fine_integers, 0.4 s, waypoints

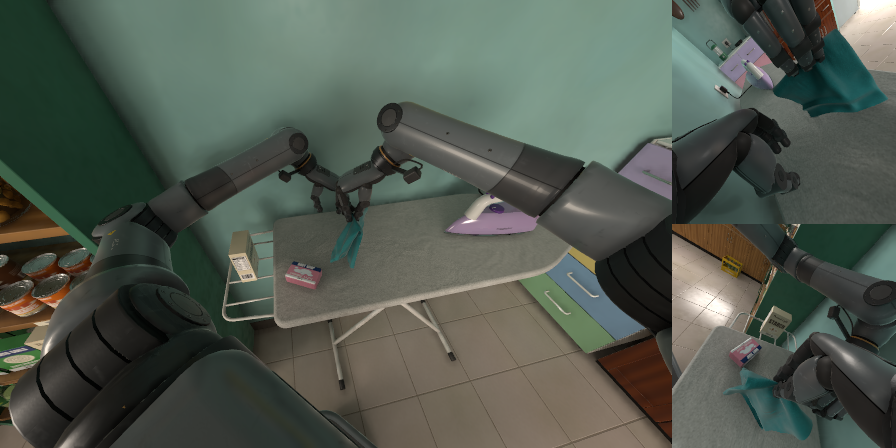R 481 236 1045, -5 -2 -100, -43 90 0, 0, tips 16 36 125, 24 51 125, 6 51 126, -13 48 121. L 549 349 971, 0 0 -100, -55 84 0, 40, tips 17 -19 124, 26 -75 125, 6 -75 125, -15 -75 121. Camera 119 45 1402, 61 40 -69, 55 -84 0
48136,23614,104509,6877,-30109,137,0,1631,3646,12503,2383,5131,12520,560,5054,12590,-1260,4752,12128,54874,34879,97090,8994,-30079,-9,3964,1680,-1864,12360,2606,-7468,12488,560,-7488,12492,-1510,-7498,12069

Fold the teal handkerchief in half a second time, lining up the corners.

48461,23063,104143,6907,-29771,-1112,0,1743,4988,12109,2291,4509,12329,560,4622,12374,-1214,4749,12128,54872,34870,97093,8994,-30079,-9,4005,1692,-1872,12362,2623,-7502,12488,560,-7493,12488,-1470,-7506,12064
